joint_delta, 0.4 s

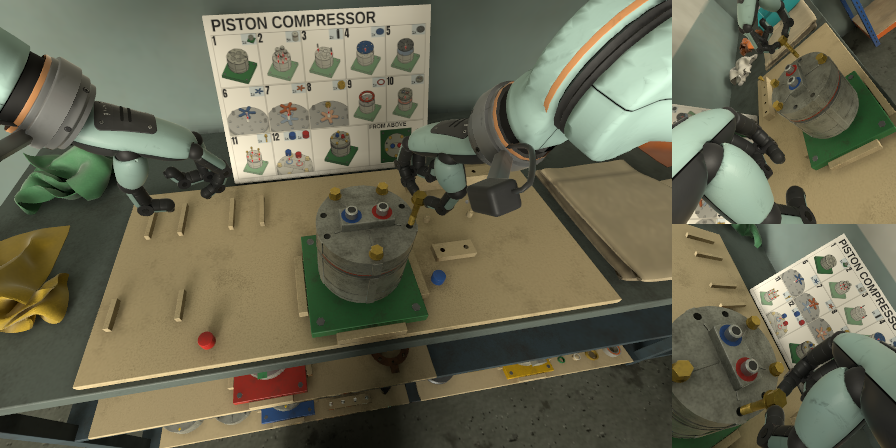R joints 115 76 -76 133 104 -76 79, 447 -101 206, 1 -2 -100, 85 53 0, 6, tips 14 25 91, 15 48 93, 5 38 53. L joints 90 84 -48 127 130 -76 26, 426 144 223, 0 0 -100, -44 90 0, 15, tips 14 -20 91, 14 -58 91, 5 -37 62. Torso joints 156. Base. Head -1 37. Camera 205 -1 461, 63 -1 -78, -2 -100 0

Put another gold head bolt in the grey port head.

R502486489508476482522494t500506497i502492496m500500500 L500500500500500500500501t500500500i500500500m500500500 B500500500
